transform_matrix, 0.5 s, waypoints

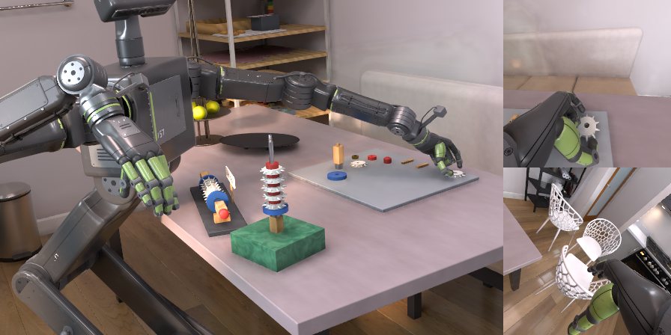R 300 -462 267, -1 0 -100, 94 -35 -1, 96, tips 15 -12 123, 21 106 124, 4 106 125, -13 107 122, -28 104 102. L 737 448 26, 50 -16 -85, -29 -96 1, 36, tips 15 -12 112, 15 -82 113, 7 -43 75, -10 -40 66, -21 -39 59. Base. Camera 816 -1284 604, -35 89 -30, 93 35 -8
right matrix: 0.347 0.938 -0.005 0.300 0.938 -0.347 0.003 -0.462 0.001 -0.006 -1.000 0.267; gripper: 0.096; thumb: 0.015 -0.012 0.123; index: 0.021 0.106 0.124; middle: 0.004 0.106 0.125; ring: -0.013 0.107 0.122; little: -0.028 0.104 0.102
left matrix: 0.816 -0.288 0.502 0.737 -0.241 -0.958 -0.158 0.448 0.526 0.008 -0.850 0.026; gripper: 0.036; thumb: 0.015 -0.012 0.112; index: 0.015 -0.082 0.113; middle: 0.007 -0.043 0.075; ring: -0.010 -0.040 0.066; little: -0.021 -0.039 0.059
base: 0.000 0.000 0.000

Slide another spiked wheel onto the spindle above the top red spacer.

right matrix: 0.347 0.938 -0.004 0.300 0.938 -0.347 0.003 -0.462 0.001 -0.005 -1.000 0.267
left matrix: 0.814 -0.287 0.504 0.738 -0.241 -0.958 -0.157 0.449 0.528 0.006 -0.849 0.012; gripper: 0.029; thumb: 0.016 -0.017 0.107; index: 0.016 -0.077 0.108; middle: 0.007 -0.043 0.074; ring: -0.010 -0.040 0.065; little: -0.021 -0.039 0.060
